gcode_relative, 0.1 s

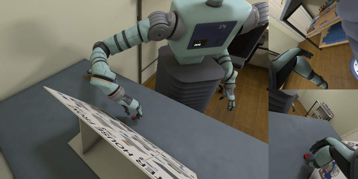R 357 -402 831, -1 0 -100, 48 87 0, 26, tips 13 20 104, 20 59 105, 5 59 105. L 175 250 570, -1 0 -100, -100 0 1, 81, tips 13 10 103, 18 -89 104, 3 -90 105. Base. Camera 692 -418 1286, -73 6 -68, 12 99 -4

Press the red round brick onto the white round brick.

T1 G91 G1 X-0.5 Y-0.1 Z-4.2 A-0.3 B-0.1 C-0.7 S25.9
T2 G91 G1 X-0.4 Y0.0 Z-0.1
